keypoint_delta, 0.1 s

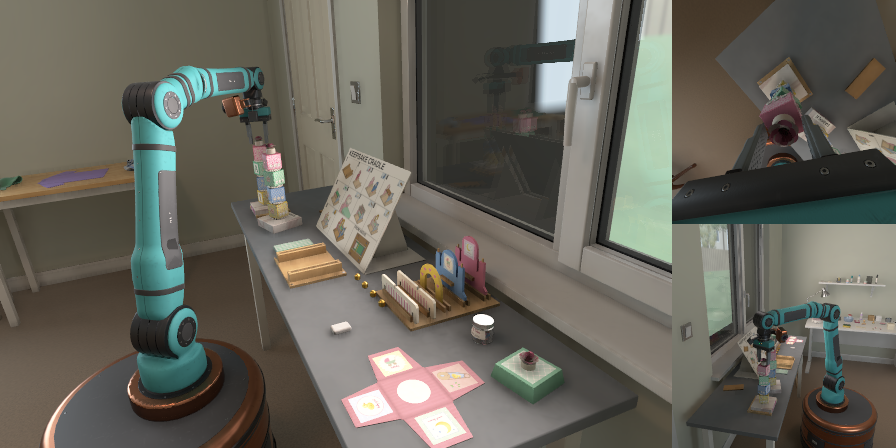R -317 266 1683, 0 100 0, 100 0 -5, 49. Base. Camera 553, -3 35 94, 100 7 0

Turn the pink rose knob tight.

R500501500507499466494499531 B500500500
